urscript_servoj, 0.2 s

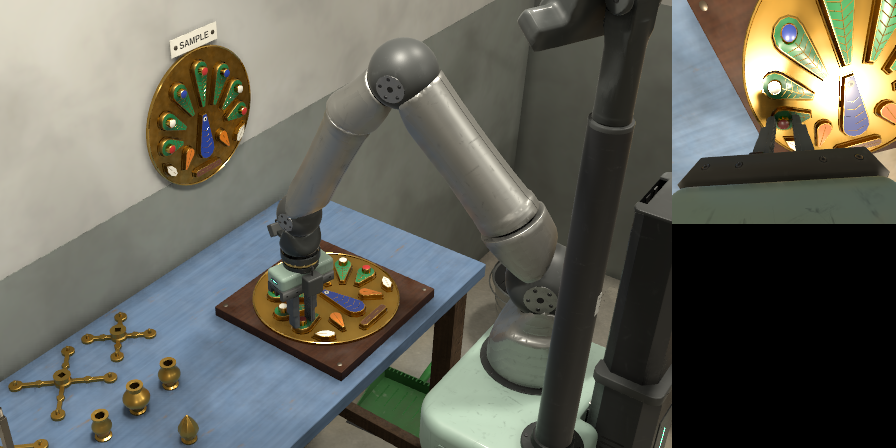R joints -20 32 -12 123 14 26 13, 454 74 49, 0 0 -100, -27 -96 0, 23. Torso joints 486. Camera -382 1093 1124, 50 -67 -55, -80 -60 0
servoj([-0.3500, 0.5586, -0.2017, 2.1443, 0.2403, 0.4611, 0.2356])
rq_move(202)
set_torso([0.486])

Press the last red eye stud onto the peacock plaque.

servoj([-0.3714, 0.5152, -0.2221, 2.1334, 0.2214, 0.5148, 0.2571])
